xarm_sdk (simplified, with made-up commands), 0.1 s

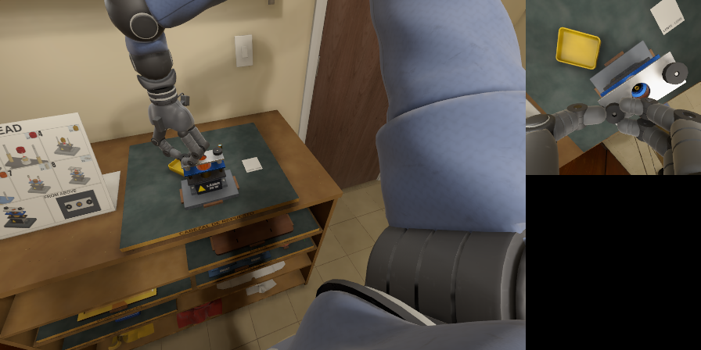R 653 -151 166, -1 0 -100, -81 -58 1, 15, tips 0 -21 158, 15 17 159, -15 16 159. Base. Camera 123 -52 588, 58 -41 -70, -57 -82 0
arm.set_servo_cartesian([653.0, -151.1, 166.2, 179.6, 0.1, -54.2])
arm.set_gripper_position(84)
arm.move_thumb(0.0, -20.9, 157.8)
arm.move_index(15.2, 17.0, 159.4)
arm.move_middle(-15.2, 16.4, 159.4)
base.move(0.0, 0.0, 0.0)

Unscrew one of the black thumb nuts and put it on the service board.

arm.set_servo_cartesian([652.6, -151.0, 166.7, 179.8, 0.2, -30.7])
arm.set_gripper_position(1)
arm.move_thumb(0.0, -15.1, 154.9)
arm.move_index(15.2, 12.9, 157.6)
arm.move_middle(-15.2, 12.3, 157.5)
